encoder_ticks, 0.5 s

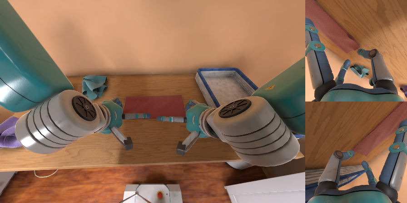R joints 65 30 -114 117 11 -79 127, 357 -118 47, 60 7 -79, 80 0 61, 29, tips 0 -13 123, 99 0 106, 0 29 123, -98 0 107. L joints 84 18 -131 115 -161 70 -30, 364 111 48, 59 -7 -80, -81 -1 -59, 30, tips 0 13 123, 98 0 107, 0 -30 123, -99 0 106. Torso joints 632. Base. Head 0 48. Camera 155 0 354, 67 0 -74, 0 -100 0
2791,2392,756,3381,2172,1152,3492,29,0,-13,123,99,0,106,0,29,123,-98,0,107,3003,2252,561,3357,221,2849,1709,30,0,13,123,98,0,107,0,-30,123,-99,0,106,632,0,0,2048,2048,2594

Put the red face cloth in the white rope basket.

2911,2462,792,3449,2425,1277,3358,29,0,-13,123,98,0,106,0,29,123,-98,0,106,3118,2347,593,3425,417,2669,1619,30,0,14,124,99,0,106,0,-30,123,-99,0,106,632,0,0,2048,2049,2594
